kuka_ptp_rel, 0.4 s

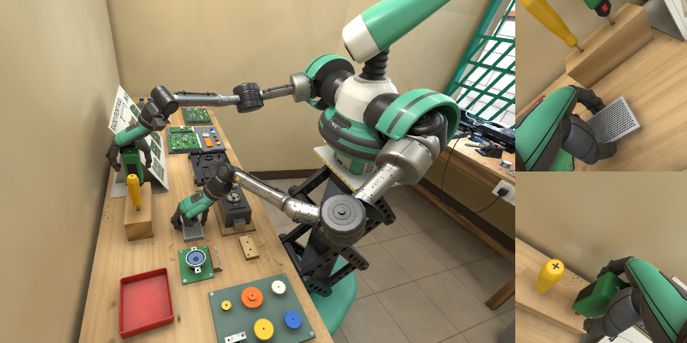R joints 76 13 -55 54 36 -70 35, 713 -109 176, 0 -1 -100, 100 -4 0, 66, tips 15 6 125, 24 87 126, 6 88 125, -10 41 66, -21 39 59. L joints 60 22 -77 85 23 -68 68, 562 12 17, 2 -1 -100, -100 1 -2, 53, tips 15 -14 125, 24 -81 126, 7 -81 125, -10 -43 56, -22 -42 51. Torso joints 266. Base. Camera 634 612 630, -34 -76 -55, -93 34 12

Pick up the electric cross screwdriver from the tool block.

R: PTP_REL {A1 0.09, A2 0.01, A3 0.06, A4 -0.09, A5 0.04, A6 0.01, A7 -0.11}
R: GRIP(58.6)
R: SET_thumb({thumb_x -0.1, thumb_y 3.9, thumb_z 0.0})
R: SET_index({index_x 0.0, index_y -4.4, index_z 0.0})
R: SET_middle({middle_x 0.0, middle_y -5.1, middle_z 0.0})
R: SET_ring({ring_x 0.0, ring_y -1.1, ring_z -0.3})
L: PTP_REL {A1 0.27, A2 0.25, A3 0.29, A4 0.77, A5 0.28, A6 -0.68, A7 -0.15}
L: GRIP(38.6)
L: SET_thumb({thumb_x -2.3, thumb_y 29.9, thumb_z 10.6})
L: SET_index({index_x 0.9, index_y -15.7, index_z 3.3})
L: SET_middle({middle_x 0.1, middle_y -15.0, middle_z 4.4})
